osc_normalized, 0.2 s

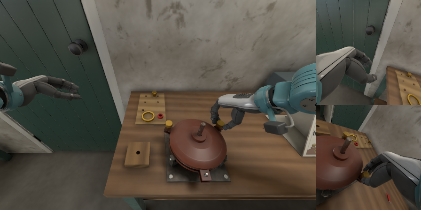R 481 -207 101, 0 0 -100, 86 51 0, 17, tips 14 29 124, 24 61 126, 6 61 125. L 553 278 170, 43 -63 -64, -82 -57 0, 34, tips 15 -22 124, 23 -72 126, 6 -71 126. Base. Head 0 43. Camera 230 0 414, 73 0 -68, 0 -100 0

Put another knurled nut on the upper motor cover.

[-0.002, -0.002, 0.004, -0.006, 0.003, -0.212, 0.95, 0.008, -0.005, -0.001, 0.000, 0.000, 0.000, 0.000, 0.000, 0.000, 0.000, 0.000, 0.000, 0.000, 0.000, 0.000, 0.28, 0.000, 0.000, 0.000, 0.000, 0.000, 0.000, 0.000, 0.000, 0.000, 0.000, 0.000, 0.000, 0.000, 0.000]
